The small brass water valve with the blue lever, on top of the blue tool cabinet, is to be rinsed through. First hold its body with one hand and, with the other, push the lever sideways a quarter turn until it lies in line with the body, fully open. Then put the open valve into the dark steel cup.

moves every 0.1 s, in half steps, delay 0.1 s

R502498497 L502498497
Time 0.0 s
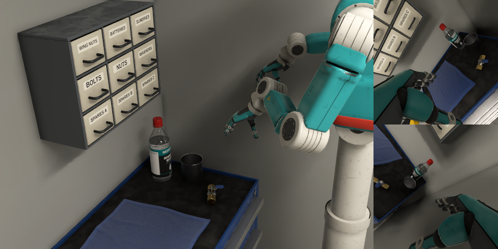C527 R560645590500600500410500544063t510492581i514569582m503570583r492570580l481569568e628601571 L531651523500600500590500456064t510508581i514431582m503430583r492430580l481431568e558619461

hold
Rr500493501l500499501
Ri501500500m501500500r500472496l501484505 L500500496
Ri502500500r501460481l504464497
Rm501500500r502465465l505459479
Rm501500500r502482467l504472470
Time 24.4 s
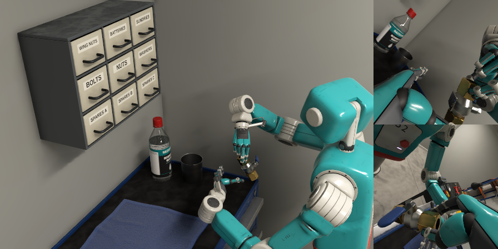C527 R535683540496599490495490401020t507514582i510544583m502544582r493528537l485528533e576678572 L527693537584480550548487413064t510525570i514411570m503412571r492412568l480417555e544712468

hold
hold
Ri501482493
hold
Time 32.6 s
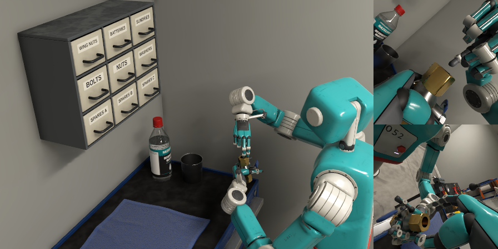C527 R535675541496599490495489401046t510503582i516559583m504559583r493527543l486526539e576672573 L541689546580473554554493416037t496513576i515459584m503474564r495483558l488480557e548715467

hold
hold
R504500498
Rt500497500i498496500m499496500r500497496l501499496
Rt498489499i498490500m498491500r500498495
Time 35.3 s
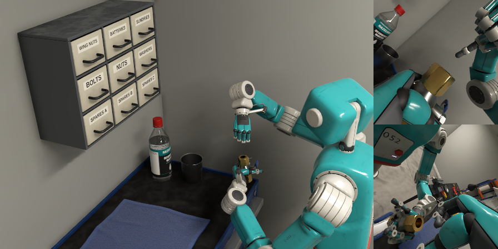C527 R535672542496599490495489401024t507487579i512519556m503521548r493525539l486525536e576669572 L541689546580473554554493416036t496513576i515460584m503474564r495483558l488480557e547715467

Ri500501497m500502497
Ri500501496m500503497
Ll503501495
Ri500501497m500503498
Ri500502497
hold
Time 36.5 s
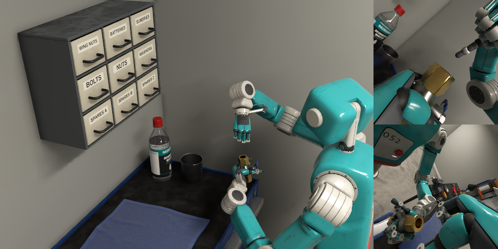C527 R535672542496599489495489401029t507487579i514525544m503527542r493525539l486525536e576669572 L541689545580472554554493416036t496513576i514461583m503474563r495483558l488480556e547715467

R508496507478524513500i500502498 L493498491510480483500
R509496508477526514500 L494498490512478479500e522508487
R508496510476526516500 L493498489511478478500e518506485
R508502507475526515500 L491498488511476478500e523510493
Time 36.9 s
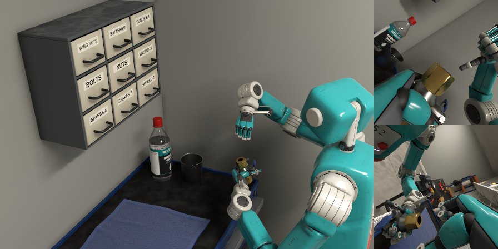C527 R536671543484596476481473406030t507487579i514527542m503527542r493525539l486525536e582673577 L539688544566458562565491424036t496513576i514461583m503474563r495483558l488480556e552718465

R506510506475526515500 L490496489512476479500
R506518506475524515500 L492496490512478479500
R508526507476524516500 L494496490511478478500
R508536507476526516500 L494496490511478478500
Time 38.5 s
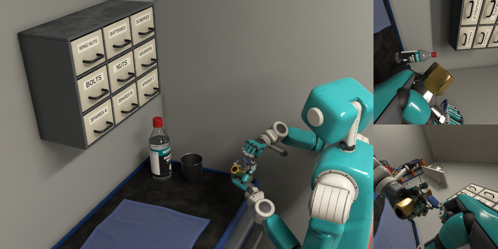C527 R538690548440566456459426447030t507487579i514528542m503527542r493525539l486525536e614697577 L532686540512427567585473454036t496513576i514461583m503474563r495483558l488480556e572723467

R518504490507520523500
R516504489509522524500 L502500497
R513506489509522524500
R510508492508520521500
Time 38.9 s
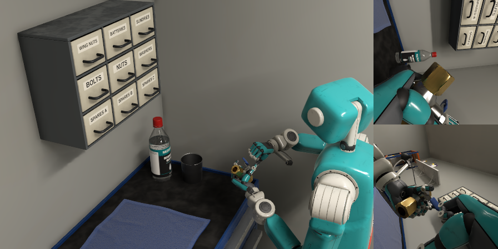C527 R541691547423557470463423448030t507487579i514528542m503527542r493525539l486525536e622698575 L532687540512427567585473454036t496513576i514461583m503474563r495483558l488480556e572723467

R498514492506516517500
R485520491504510512500
R477522491
R475518492e474512496
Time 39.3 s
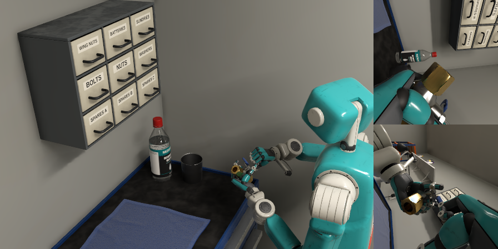C527 R539695546415549480467421449030t507487579i514528542m503527542r493525539l486525536e625703571 L532687540512427567585473454036t496513576i514461583m503474563r495483558l488480556e572723467

R478502489
R484486488504498500500
R487480490515490502500
R488480493521482503500
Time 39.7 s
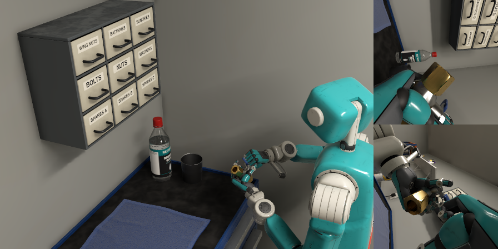C527 R534694545415549480468422446030t507487579i514528542m503527542r493525539l486525536e620703572 L532687540512427567585473454036t496513576i514461583m503474563r495483558l488480556e573723468

R491484492524480503500
R491484492526480504500m501500502
R492484490526480504500m501502505
R493484489526480504500m501502505 Li500505498r501503492
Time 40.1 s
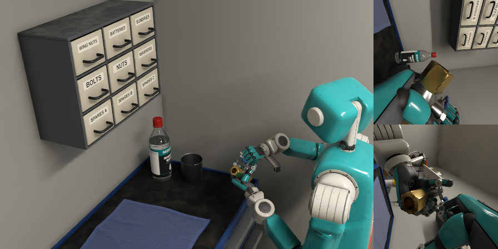C527 R532692544417551477478433429029t507487579i514528542m504525539r493525539l486525536e613702573 L531686540512426566585473454036t496513576i514460583m503475563r496484557l488478558e573723467

R494484487527480505500m501502505
R494484487528480503500m500502505 Lr501502493
R495484485527480502500 Li499503499l502504494
R497486482527480502500m498503504
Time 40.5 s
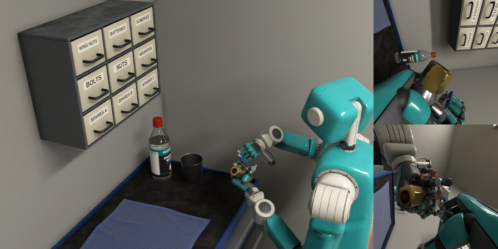C527 R530690543419553475492447416029t507487579i514528542m505524539r493525539l486525536e607700575 L532686540512426566585473454035t496513576i514462582m503475563r496484557l488478558e573723467

R498488480527478502500m497503503
R498488480528478503500i500501501m497504503
R499490478528480503500i500501502
R500492477528480503500i500502503
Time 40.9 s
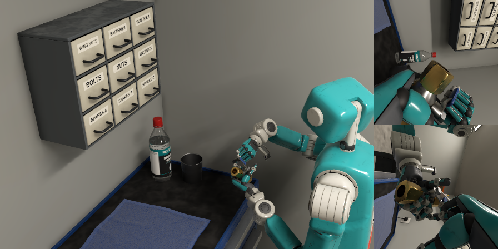C527 R529688541422556473507464407030t507487579i513527541m502526538r493525539l486525536e600697576 L532686539512426566585473454035t495513576i513462582m503475563r496484557l488479558e573723467

R503494476527480502500i501502504m501501505
R504496474526480504500m503500506
R504498470527480505500m503500507
R505500468527482502500m503500507
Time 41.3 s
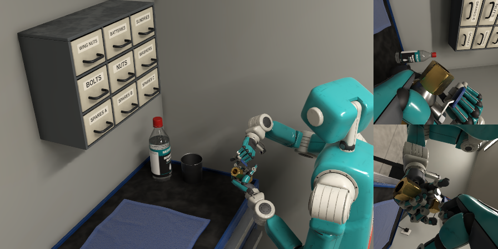C527 R529686538424559472522482404029t507487579i514527541m504525540r493525539l486525536e594693576 L532686539512426566585473454035t495513576i513462582m503475563r496485556l488479558e574723467

R506500474518490501500i499503504m502501506
R504500486m500503504
R500498504i498503503 Li500504498
R498492520502500501500i499503504m499503503
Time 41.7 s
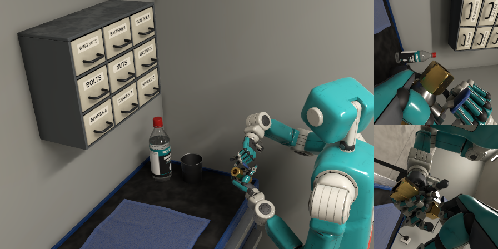C527 R529686536426561472528491405029t507487579i514527541m506525544r493525539l486525536e590691576 L532686539512426566585473454035t495513576i513462582m503475563r495484556l488479558e574723467

R507482520i499503504
R520474517i500501502m500502502
R527472509i501499499m500501501 L502500497498500499500
R527474505i501498497
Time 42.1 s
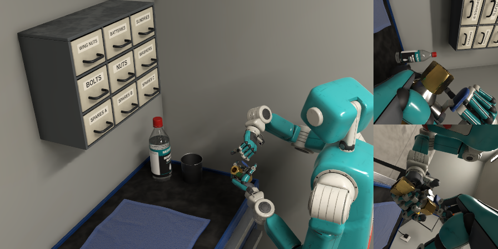C527 R531682540426561473528492404032t507487579i513530545m505528547r493525539l486525536e591689577 L532687540512427567585472454034t495513576i513463581m503475563r495484556l488479557e573723468

R516484500i501498497
hold
hold
hold
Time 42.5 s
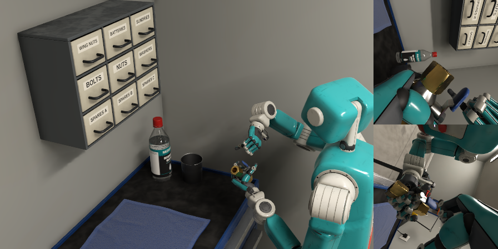C527 R534680541426561473528492404031t507487579i514528542m505528548r493525539l486525536e593688578 L532687540512427567584472454034t495513576i513463581m503475563r495484556l488479557e572723467

hold
R487506495505494496500
R469516493510490492500
R464522490510490492500
R469522489506494494500
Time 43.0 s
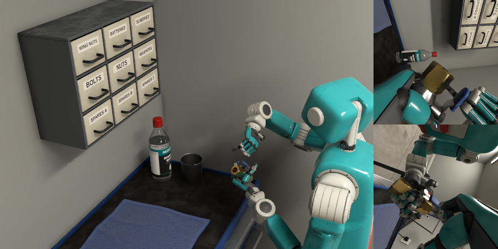C527 R530681541428564472532494405031t507487579i514528542m505528548r493525539l486525536e589687577 L532687540512427567584472454034t495513576i513463581m503475563r495484556l488479557e572723467

R489516484
R504508477
R514506473
R514506473
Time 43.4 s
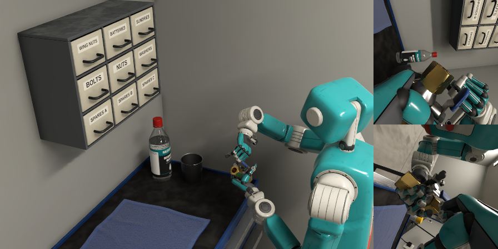C527 R527685538431566472534495406031t507487579i514528542m505528548r493525539l486525536e585688575 L532687540512427567584472454034t495513576i513463581m503475563r495484556l488479557e572723467

R512506472m500501501
R510508471i499500501 Li500503499
R509508477i499501504 Li500504498
R505506487i499501505
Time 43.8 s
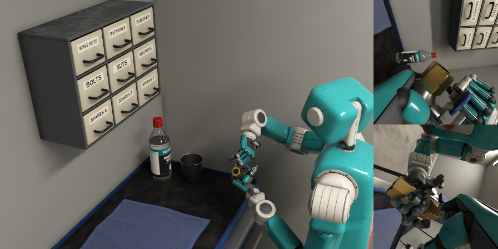C527 R528686534431567471534494406030t507487579i514527539m506527545r493525539l486525536e586689575 L532687539512426566585473455034t493513576i513463581m503476563r495485556l488479558e574723467

R498502503
R493496519 Li500503498
R501488526i500503503
R511478525i501504502
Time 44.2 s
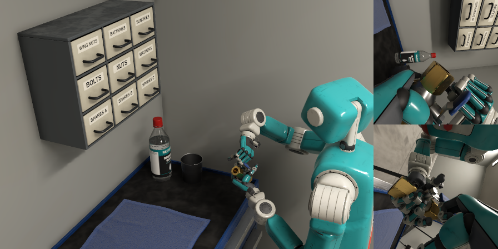C527 R528685536432567471535494406031t507487579i513527543m506528547r493525539l486525536e585688575 L532686539512426566585473454034t494513576i513464580m503476563r495484556l487479557e574723468

R523472516i501501499
R528474507
R521484501i500498498
hold
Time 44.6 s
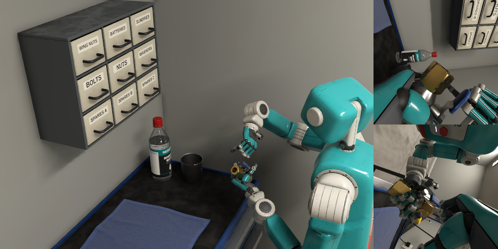C527 R532680540431567472534495406032t507487579i514529544m505529548r493525539l486525536e588686577 L532687540512427567585472454033t495513576i513464579m503475563r495484556l487479557e572723467

hold
hold
hold
hold
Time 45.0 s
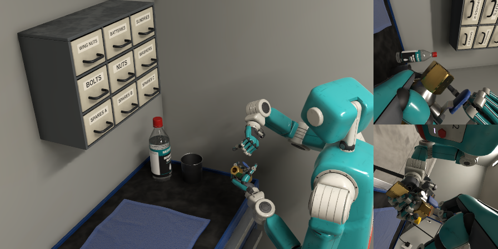C527 R532680540431567472534495406031t507487579i514528542m505529548r493525539l486525536e588686577 L532687540512427567584472454033t495513576i513464579m503475563r495484556l487479557e572723467

R504484493501510491500t503518503i500498518m498507523r500502505l500500502 L505496499495510509500
R505470491500520481500i501514536m498525534 L507496500488520516500
R503464490499524478500i502527537m498527531 L508498498485526517500
R502466489499524478500t501506500m501522514r500500501l501500501 L508500498485526517500
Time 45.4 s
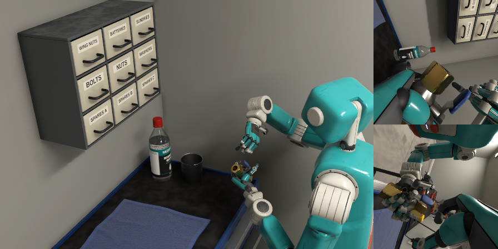C527 R533676540435572478525492403023t510501582i514529568m503539575r493526543l486525537e587683578 L533686541524432569582476448033t495513576i513464579m503475563r495484556l487479557e565722463

R503470490499524478500t500502500i501520507m501511503l501500501e491466504 L510498499484524519500
R507476492499526478500 L510498499484524519500
R507484492499526478500i500504501 L510498499486526520500
R505492491499524478500 L509496501486526520500
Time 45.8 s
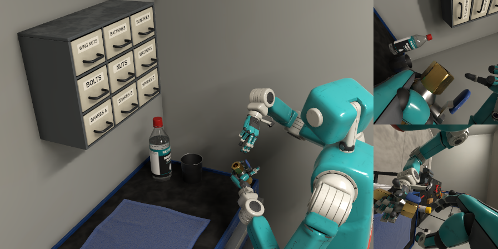C527 R534671539444582488505489401041t510505582i515556582m504556582r493526543l486525538e586676578 L535687541545444570574479436033t495513576i513464579m503475563r495484556l487479557e553718458

R503500490499524478500 L509496501484524519500
R503504490499524478500 L509498501484524519500
R505506491499524478500l500500501 L511496502486526520500
R505506491499522478500 L511496502487524518500
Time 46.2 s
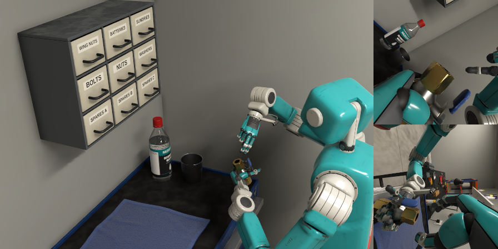C527 R534671537457590497485489402042t510505582i515557583m504557582r493526543l486525538e584673578 L537687541564459565563481425033t495513576i513464579m503475563r495484556l487479557e547715457

R503504495501514487500 L507496500491514511500
Rl500501500 L504498498
hold
hold
R498518496498492499500
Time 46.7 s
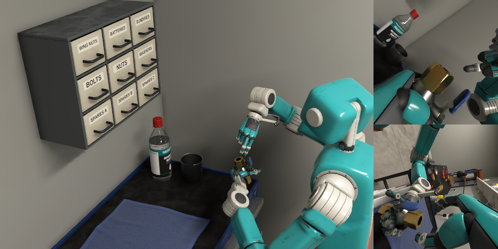C527 R535672537464593500476491403042t510505582i515557583m504557582r493526543l486526539e584672578 L538687541572466560558481421033t495513576i513464579m503475563r495484556l487479557e543712458

R490536497498484496500
R488540497499484497500
R489534498
R493526496
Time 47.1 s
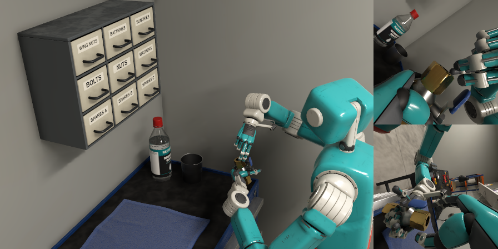C527 R533678537466594496484490402042t510505582i515557583m504557582r493526543l486526539e583675577 L538687541572466561558481421033t495513576i513464579m503475563r495484556l487479557e543712458

R496520495
R498510496500498500500
hold
hold
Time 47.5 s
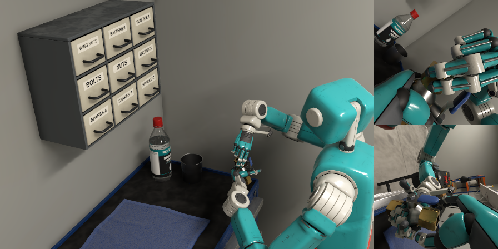C527 R531682536466594496485490402042t510505582i515557583m504557582r493526543l486526539e583678577 L538687541572466561558482421033t495513576i513464579m503475563r495484556l487479557e543712458

hold
Rt500506500i500496500m500495500
hold
R504500498i500496500m500495500
Rt500504500i500495500m500495500
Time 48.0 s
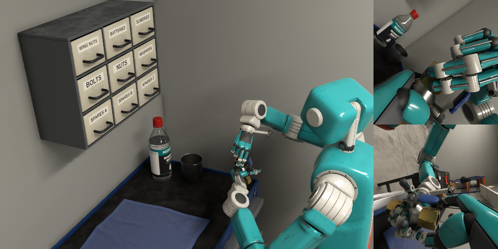C527 R531682536466594495485490402035t510509582i515554583m504553582r493526543l486526539e583678576 L538687541572466561558482421033t495513576i513464579m503475563r495484556l487479557e543712458

Rt500504500i500495500m500495500
Rt500504500i500494500
Rt500504500i500496500m500499500
Rt500504500i500499500m500501500
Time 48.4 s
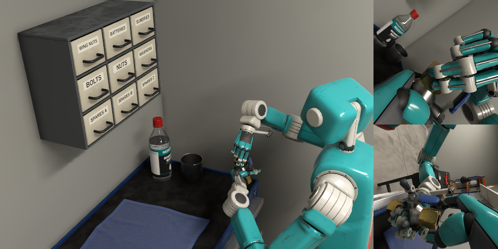C527 R531683536466594495485490402026t510513582i515549583m504549583r493526543l486526539e583678576 L538687542572466561558481421033t495513576i513464579m503475563r495484556l487479557e543712458

Rt500504500 Li500503498
Rt500505499i500495499m500497499
Rt501516495i499488497m500491497r500501499l500500499 Li500503498
Rt503526489i498482495m500485495r500500498l500500498
Rt503529486i498481493m500485494 Li500502498
Ri498481494r500500498
Rm499485495r500500498l501500498
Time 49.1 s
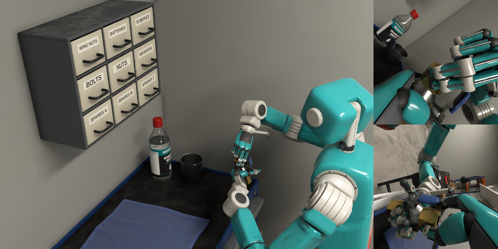C527 R531683536466594496485490402020t510517582i516548583m505547582r493526541l486526537e583678576 L538687542572466561558482421033t495513576i513466577m503475563r495484556l487479557e543712458

hold
Ri498481493r500500498
Lt498499500i500501500m500502497r501501497l501502498
Lt499500500i500500501m500501500r500501500l500501500
Rt504529485r500501499l500500499 Lt499502499i500498501m500498501r499498501l499499501
Lt500505497i500496501m500497502r499497501l499497501
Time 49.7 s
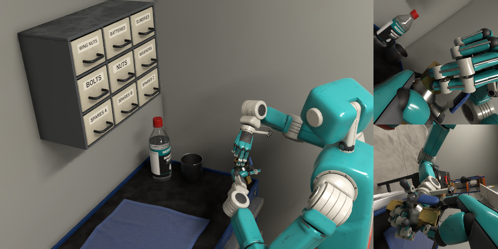C527 R531683536466594496485490402020t510517582i517547583m505547583r494526539l486526535e583678576 L538687542572466561558482421033t496513576i513465577m503475564r495484557l487479558e543712458

Lt501509493i500483505m500485509r498490508l498489508
Lt509511492i500461499m500455512r497456521l497463511
Lt513509492i500447484m500441500r496423501l492438487
Lt514506494i500461485m500455497r498427487l491447479
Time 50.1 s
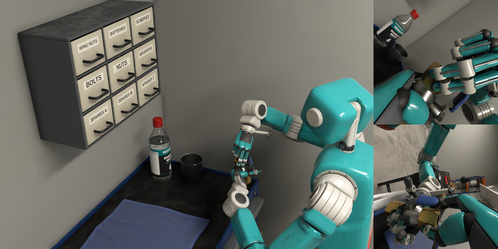C527 R531683537466594496485490402020t509517582i517546583m505547583r494527538l486526534e583678577 L538687541572466561558481421057t498521571i514448582m503460574r493473568l484466568e543712458

Lt510504496i500482490m499479495r501463485l498474484
Lt509503496i500499500m499493498r501496497l501496495
Lt507503496r501507506l502501501
Lr500505505l501500500
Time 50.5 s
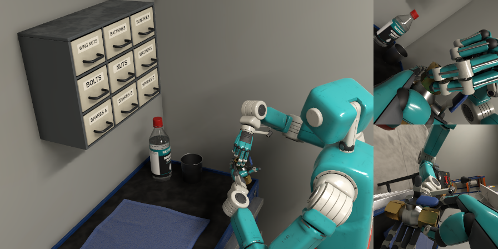C527 R531683537466594496485490402020t509516582i517546583m505547583r494527538l486526534e583678577 L538687541572466561558482421064t512525569i514410568m503415572r492407564l479417554e543712458

hold
Rt506530485i497483494m499486494r500501499l500501499
Lt500502497m500499500
hold
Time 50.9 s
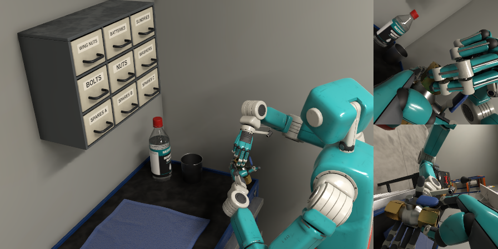C527 R531683537466594496485490402020t510516582i517546583m505547583r494527538l486526534e583678577 L538687541572466561558481421064t515525569i513412570m502413571r492412569l479417554e543712458

L496502488t499502497
L481510470t499502497
L470516457t497501499
L467516450t497500500
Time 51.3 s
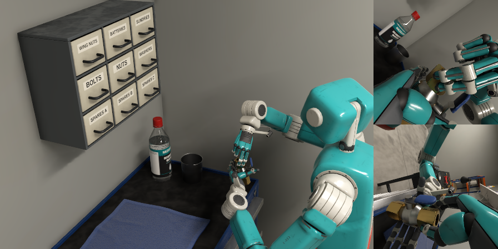C527 R531683537466594495485490402020t512516582i517547583m506546582r494528537l486527534e583678576 L536688539572466561558481421064t514525569i513412570m502412571r492412569l479417554e544712456

R494498510502508501500 L466516447
R482502534504522505500 L466514447t498500501
R475506550505532508500 L469512447
R471506557506536510500 L473510444
